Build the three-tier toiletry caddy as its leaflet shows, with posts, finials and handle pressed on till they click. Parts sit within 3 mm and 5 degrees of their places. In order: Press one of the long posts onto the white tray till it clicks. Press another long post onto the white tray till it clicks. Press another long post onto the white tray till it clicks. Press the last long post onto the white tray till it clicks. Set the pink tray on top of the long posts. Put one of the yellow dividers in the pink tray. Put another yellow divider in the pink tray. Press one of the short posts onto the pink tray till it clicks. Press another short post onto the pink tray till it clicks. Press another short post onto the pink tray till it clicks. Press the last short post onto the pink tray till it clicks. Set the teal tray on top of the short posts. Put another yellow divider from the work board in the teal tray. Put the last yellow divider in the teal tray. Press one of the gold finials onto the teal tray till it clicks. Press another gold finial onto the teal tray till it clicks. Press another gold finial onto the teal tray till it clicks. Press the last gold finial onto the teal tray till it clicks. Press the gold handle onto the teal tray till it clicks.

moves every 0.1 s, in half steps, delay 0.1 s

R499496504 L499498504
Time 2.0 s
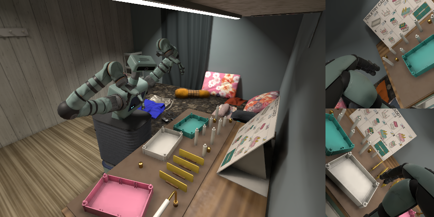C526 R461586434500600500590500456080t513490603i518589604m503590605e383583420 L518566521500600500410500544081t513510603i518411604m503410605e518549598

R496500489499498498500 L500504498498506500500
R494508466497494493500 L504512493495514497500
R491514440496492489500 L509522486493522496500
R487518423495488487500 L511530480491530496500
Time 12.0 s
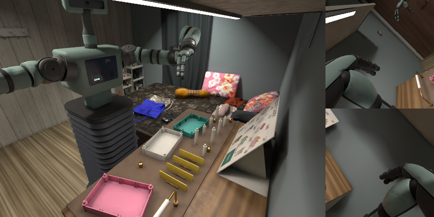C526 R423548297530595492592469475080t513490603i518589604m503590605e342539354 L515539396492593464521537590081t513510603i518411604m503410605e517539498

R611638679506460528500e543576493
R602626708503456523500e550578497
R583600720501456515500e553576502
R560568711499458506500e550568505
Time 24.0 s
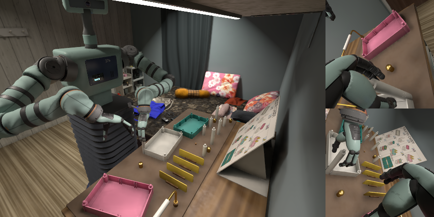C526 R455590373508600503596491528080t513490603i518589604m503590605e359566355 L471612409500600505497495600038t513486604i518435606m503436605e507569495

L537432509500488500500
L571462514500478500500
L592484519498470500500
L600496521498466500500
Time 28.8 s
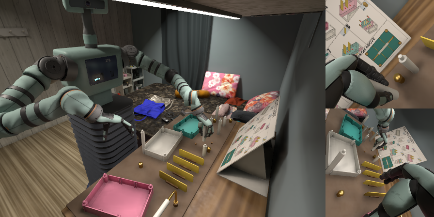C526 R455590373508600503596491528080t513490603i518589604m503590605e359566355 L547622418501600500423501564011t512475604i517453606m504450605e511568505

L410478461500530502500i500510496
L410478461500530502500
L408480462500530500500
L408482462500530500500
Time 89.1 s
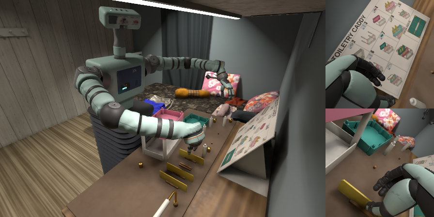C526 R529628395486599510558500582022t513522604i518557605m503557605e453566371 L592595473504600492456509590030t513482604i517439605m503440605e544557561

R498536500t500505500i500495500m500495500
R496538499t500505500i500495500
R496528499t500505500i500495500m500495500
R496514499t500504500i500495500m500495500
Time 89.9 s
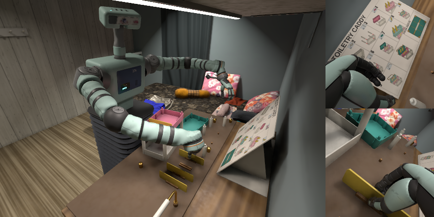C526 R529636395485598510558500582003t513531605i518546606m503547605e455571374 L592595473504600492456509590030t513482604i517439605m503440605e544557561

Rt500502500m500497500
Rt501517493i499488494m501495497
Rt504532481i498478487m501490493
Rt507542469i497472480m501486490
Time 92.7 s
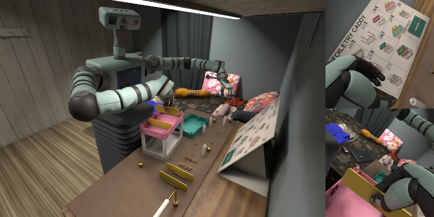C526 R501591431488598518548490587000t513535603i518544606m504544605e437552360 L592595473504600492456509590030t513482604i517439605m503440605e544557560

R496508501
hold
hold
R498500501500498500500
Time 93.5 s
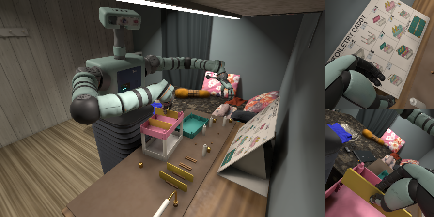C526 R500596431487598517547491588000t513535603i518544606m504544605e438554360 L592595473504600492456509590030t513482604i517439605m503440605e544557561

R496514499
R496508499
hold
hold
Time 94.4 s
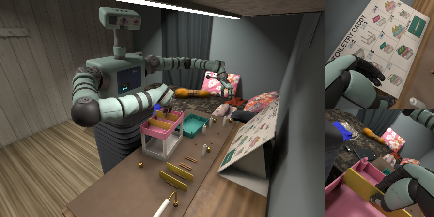C526 R500600431488598517547490588000t513535603i518544606m504544605e437557360 L592595473504600492456509590030t513482604i517439605m503440605e544557560

R496508499498500500500
R496500499498500500500
R496498499
hold
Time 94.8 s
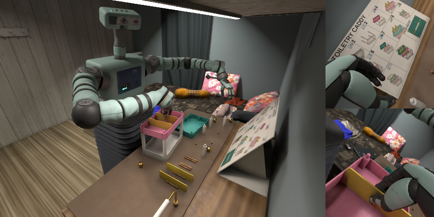C526 R500603431488598516547491588000t514535603i518544606m504544605e437559360 L592595473504600492456509590030t513482604i517439605m503440605e544557560

Rt504531482i497475486m500488494 L495498497t500502500i500499500m500498500
Rt501511495i499491496m500496498 L478508487502506500500
R496500499t500499500i500501500m499500500 L461518473502512500500
Rt500499500i500501500m498501500 L445528461504518501500
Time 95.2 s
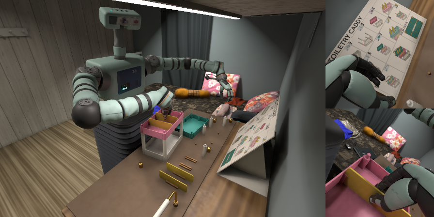C526 R500603431488598516547491588000t514534604i518544606m505545605e437559360 L589597471503600493459508591032t513483604i517439605m503438605e544558560

Rt500499500i500501500m500502500 L433532452504522501500
Rt500498499i500502499m500502499 L428530447504522501500
R498498500t500494500i500506499m500505499 L424528446504524501500
R498496500t499488501i500513499m500512500 L424528446506524501500
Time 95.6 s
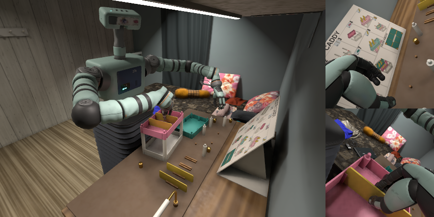C526 R500603431488598516547491588003t514532603i519547606m504547605e437559360 L575604460502600495474505596033t513484604i517438605m503438605e546563555

Rt499487501i499514499m500513500 L424530446506522501500
Ri499509500 L429536451504522501500
R498496501m500504500 L438542457504522501500
R498490501 L461544473502516500500
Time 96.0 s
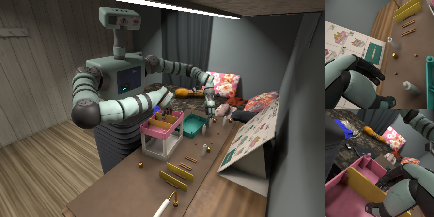C526 R500603431488598516547491588028t513519604i518561605m504560605e437559360 L560612449500600499491501600033t513484604i517438605m503438605e547569546

R498480501 L482540490500508500500
R498460501 L492524498
R499444496 L498506501
R504448466499502498500 L500498502500500500500
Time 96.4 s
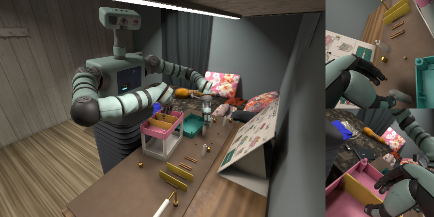C526 R500597431488598516547491588030t513518604i518561605m504561605e437556360 L556620446500600500497500600033t513484604i517438605m503438605e547574542

R507462434497504495500
R506476413497504495500
R502486404497502495500
R498492401497502495500
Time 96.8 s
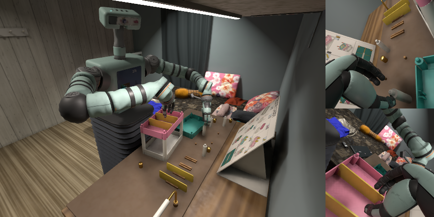C526 R502590416492599515549491587030t513518604i518561605m504561605e432551358 L556620446500600500497500600033t513484604i517438605m503438605e547574542

R492494402497504495500 L498496501
R483494404495504495500
R475492404495504495500e457488492
R466494408495504495500
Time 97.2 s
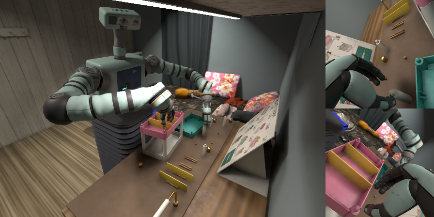C526 R499589391497599512551491586030t513518604i518561605m504561605e419550355 L556620446500600500497500600033t513484604i517438605m503438605e547574542

R457492412495504495500
R448492416495504495500
R440490421495504495500
R434490429497504495500
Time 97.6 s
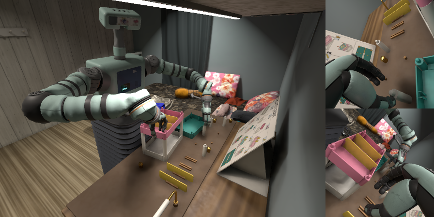C526 R490588374501600510553491584030t513518604i518561605m504561605e409549354 L556620446500600500497500600033t513484604i517438605m503438605e547574542

R434490440497504497500
R445490454497502497500
R461492473
R480496487498500500500
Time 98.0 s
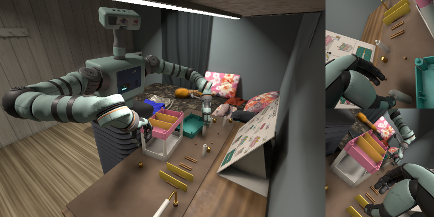C526 R478586361505600508554491583030t513518604i518561605m504561605e396545355 L556619446500600500497500600033t513484604i517438605m503438605e547574542

hold
hold
hold
hold
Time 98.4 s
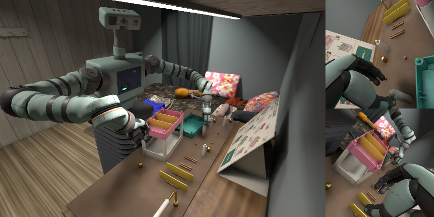C526 R477586360505600507554491583030t513518604i518561605m504561605e394545356 L556620446500600500497500600033t513484604i517438605m503438605e547574542

hold
hold
R499498506
hold
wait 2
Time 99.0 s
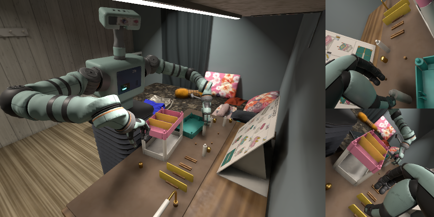C526 R476586361505600507554491583030t513518604i518561605m504561605e394545356 L556620446500600500497500600033t513484604i517438605m503438605e547574542

L499520504t500495500i500504500m500505500
L499542504
R500496502 L497550503t500495500i500504500
L500550502500500500500t500496500i500504500m500505500
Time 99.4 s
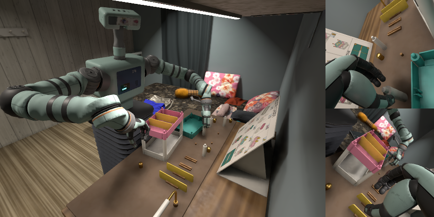C526 R476586361505600507554491583030t513518604i518561605m504561605e394545356 L556626446500600500497500600025t513480604i517442605m503442605e546577542

L500542502t500496500i500504500
L498528501t500496500i500504500m500505500
L497514503t500496500i500504500m500505500
Lt500496500i500504500m500505500
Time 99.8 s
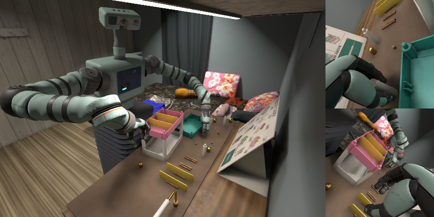C526 R477586361505600507554491583030t513518604i518561605m504561605e394545356 L556634446500600500497500600016t513475604i517446605m503447605e544582541

Lt500498500i500504500m500503500
Lt500501500i500505500m500499500
Lt500496499i500501500m500501500
Lt501490497i500503498m500503498
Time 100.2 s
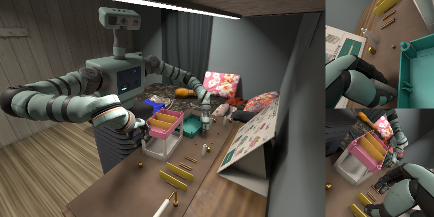C526 R476586361505600507554491583030t513518604i518561605m504561605e394545356 L556635446500600500497500600014t513476605i517450606m503449605e544583541

L500498502t501488497i500504498m500504499
Li500505498
hold
Lm501504498
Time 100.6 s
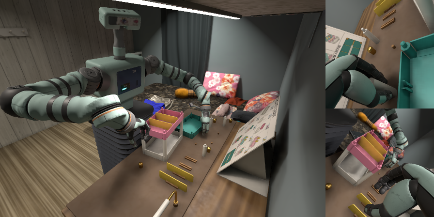C526 R477586361505600507554491583030t513518604i518561605m504561605e394545356 L556635446500600500497500600011t513473604i518449605m503449606e544583541

hold
hold
L498478501
L498454500500504500500
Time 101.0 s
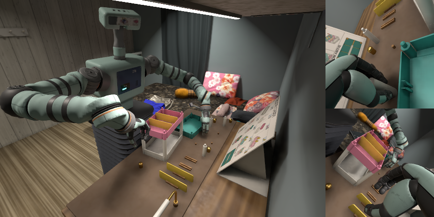C526 R477586361505600507554491583030t513518604i518561605m504561605e394545356 L556634446500600500497500600011t513473604i518449605m504449605e544583541

L493432494500512500500
L487418487500520500500
L473412475500524500500
L461412464500526500500t500490497i499506498m500505498
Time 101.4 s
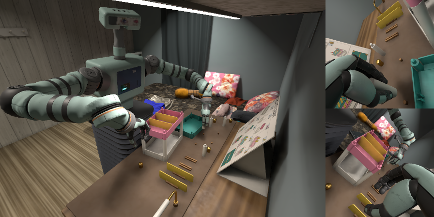C526 R477586361505600507554491583030t513518604i518561605m504561605e394545356 L554619444500600500508500600011t513473604i518449605m504449605e547576540

L449418455500528500500
L439428451500528502500
L431436451500528502500
L425444452500528500500
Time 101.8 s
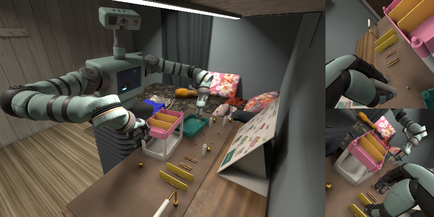C526 R477586360505600507554491583030t513518604i518561605m504561605e394545356 L542603433500600500528500596011t513473604i517449605m503449605e550568529

L419450451500526500500
L417456452500526502500
L414462456500528502500
L409466459498528500500
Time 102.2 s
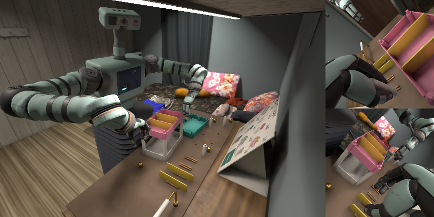C526 R476586360505600507554491583030t513518604i518561605m504561605e394545356 L524593422500600501548499588011t513473604i517449605m503449605e550563514

L406470462498526500500
L406474464500526502500
L404478470500528502500
L402480473498528500500
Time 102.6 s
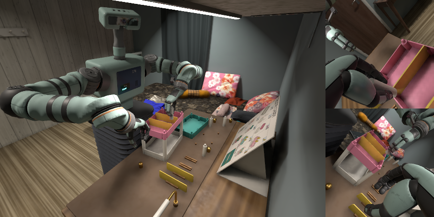C526 R476586360505600507554491583030t513518604i518561605m504561605e394545356 L504587413500600501565499576011t513473604i517449605m503449605e546559498

L398486479498526500500
L397490484500526502500t500488496i500507498
L402498496500526502500
L413506505500524502500
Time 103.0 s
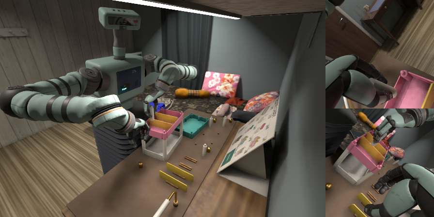C526 R476586360505600507554491583030t513518604i518561605m504561605e394545356 L481585408500600501579499561011t513473604i517449605m503449605e538557483

L443516507500516500500i500508497
L472524506498508500500t500492497i500506498
L490516506
Li499505498
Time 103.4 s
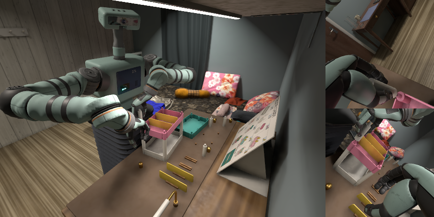C526 R476586360505600507554491583030t513518604i518561605m504561605e394545356 L471589409500600500585500552011t513473604i518450605m503450605e533559477

Lt500491498m500504499
hold
hold
hold
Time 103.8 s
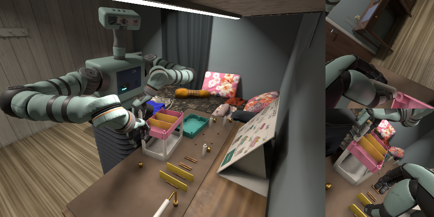C526 R476586360505600507554491583030t513518604i518561605m504561605e394545356 L471590409500600500585500552011t513474604i517450605m503450606e533560477

hold
L501498504
hold
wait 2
L501498506496500499500
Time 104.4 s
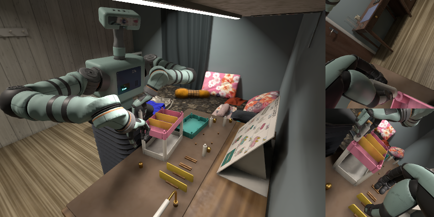C526 R476586360505600507554491583030t513518604i518561605m504561605e394545356 L471590409500600500585500552011t513473605i517450605m503450606e533560477

L503502507495500497500
L503508507494500499500
L501514504498500500500
L501510502
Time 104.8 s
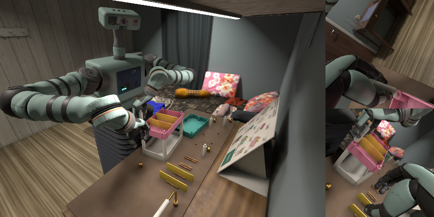C526 R476586360505600507554491583030t513518604i518561605m504561605e394545356 L471591409501600497585501552011t513473605i517450605m503450606e534562478

L500502502
hold
hold
L499500504t500493498i500503499m501503498
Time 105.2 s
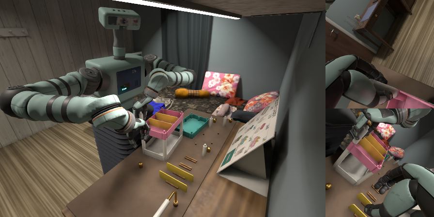C526 R476586360505600507554491583030t513518604i518561605m504561605e394545356 L471593409502600497585500552011t513473605i517450605m503450606e534562478

L501504504t500498500i500501500m500501500
Lt500501500i500499500m500499500
L500500502t500501500i500499500m500499500
L500500502498500501500t500502500i500498500m500498500
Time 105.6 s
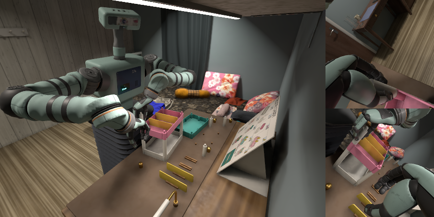C526 R476586360505600507554491583030t513518604i518561605m504561605e394545356 L471593410502600497585500552013t513474605i518449605m503449606e534563479

L499502504497500505500t500502500i500498500m500497500
L501508504495500513500t500506500i500494500m500493500
L505512505491500521500t500505500m500493500
L505514505491500522500
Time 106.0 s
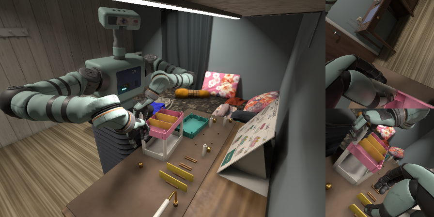C526 R476586360505600507554491583030t513518604i518561605m504561605e394545356 L471595409497600495585506552019t513477605i518446605m503445606e534567480

L503516505491500522500m500498500e494562527
L501516504494500515500
L499516504497500505500
L499518504i500499501
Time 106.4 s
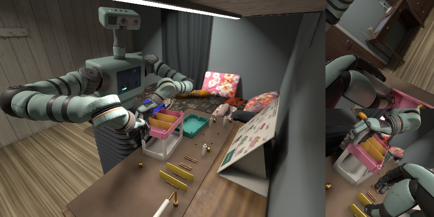C526 R477586361505600507554491583030t513518604i518561605m504561605e394545356 L472599410482598489583521551027t513481605i518442605m503440606e534579486

L499522504500500500500
L501520502
hold
Li500500499
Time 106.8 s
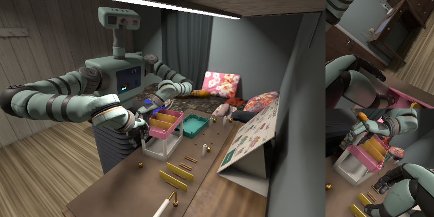C526 R476586361505600507554492583030t513518604i518561605m504561605e394545356 L472600410480597488583523551028t513481605i518441606m503440606e534581487

hold
Lt500499499i500501499
L500504502t500503500i500497500m500497500
L500482502t500503500
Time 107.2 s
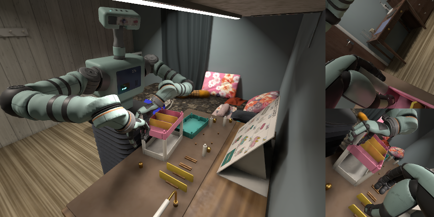C526 R476586361505600507554491583030t513518604i518561605m504561605e394545356 L472600410480597488583524551027t513481605i518441605m503440606e534581487

L498454501i500496500
L497424503i500499500
L499412506
L499414506
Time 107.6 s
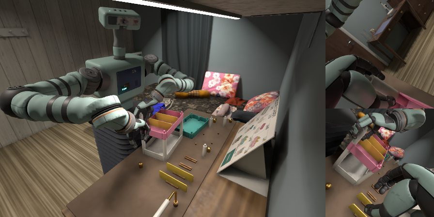C526 R477586360505600507554491583030t513518604i518561605m504561605e394545356 L472591410481597488583522551033t513483605i518437605m503438606e536574485

L520432501502494500500
L554460496504482499500
L579488494505472497500
L590512494505468497500
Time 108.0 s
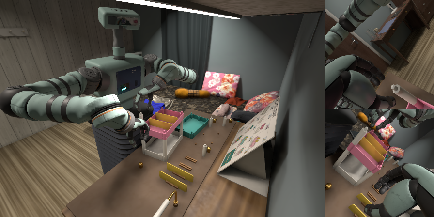C526 R476586360505600507554491583030t513518604i518561605m504561605e394545356 L477577409482598489580521557033t513483605i518438605m503438606e539563485

L592526494507466497500
L590532494507466496500
L588536494508466494500
L586540493505466495500
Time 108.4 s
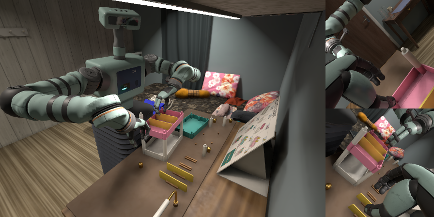C526 R477586361505600507554491583030t513518604i518561605m504561605e394545356 L498582407487599490563516576033t513483605i518438605m503438606e544563494

L584542493505466495500e505520522
L585544495507466496500
L583546495507466496500
L581548494505466495500
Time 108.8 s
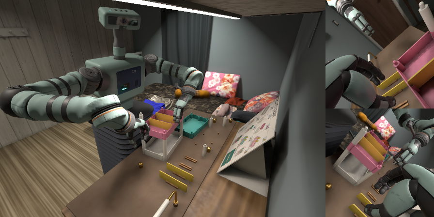C526 R476586360505600507554491583030t513518604i518561605m504561605e394545356 L517592405492599493542510590033t513483605i518438605m503438606e545566499

L579550494505466495500
L579552494507466496500
L576558493507466496500
L567562495506466493500
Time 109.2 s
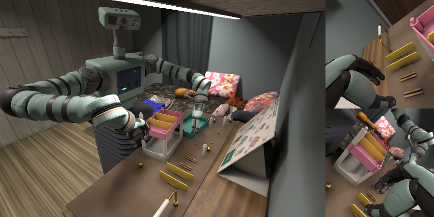C526 R476586360505600507554491583030t513518604i518561605m504561605e394545356 L535604404496600497517504598033t513483605i518438605m503438606e545569501

L546560496503474495500
L521552499503484497500
L506534501
L500512502499498498500
